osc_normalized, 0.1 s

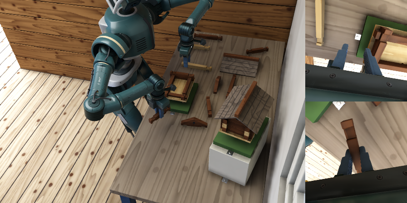R 314 -259 91, 0 -1 -100, 94 -33 1, 17. L 301 96 141, 0 -1 -100, 15 -99 1, 36. Base. Camera 924 -1248 1359, -38 59 -71, 88 47 -8

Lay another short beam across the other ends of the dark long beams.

[-0.002, 0.042, 0.057, 0.002, -0.007, -0.111, 0.99, 0.005, 0.101, -0.033, 0.008, 0.001, -0.014, 0.34, 0.000, 0.000, 0.000]
